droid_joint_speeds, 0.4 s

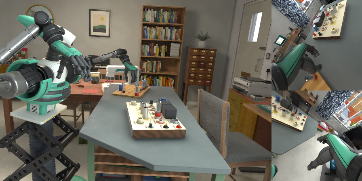R joints 137 91 -72 128 -79 104 -142, 343 -327 287, 1 0 -100, 100 0 1, 96, tips 15 -12 123, 21 106 124, 4 106 125, -13 107 122, -28 104 102. L joints 109 95 -78 116 104 -72 -8, 444 355 152, 0 -1 -100, -85 52 0, 33, tips 15 -23 124, 23 -71 125, 6 -71 126, -10 -40 66, -21 -39 60. Torso joints 197. Base. Camera 684 -1038 433, -13 96 -24, 99 15 5

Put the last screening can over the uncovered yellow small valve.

[0.00, 0.00, 0.00, 0.00, 0.00, 0.00, 0.00, 0.00, 0.000, 0.000, 0.000, 0.000, 0.000, 0.000, 0.000, 0.000, 0.000, 0.000, 0.000, 0.000, 0.000, 0.000, 0.000, 0.15, 0.41, -0.14, -0.28, 0.17, -0.17, -0.61, 0.65, 0.000, 0.000, 0.000, 0.000, 0.000, 0.000, 0.000, 0.000, 0.000, 0.000, 0.000, 0.000, 0.000, 0.000, 0.000, 0.001, 0.000, 0.000, 0.000]
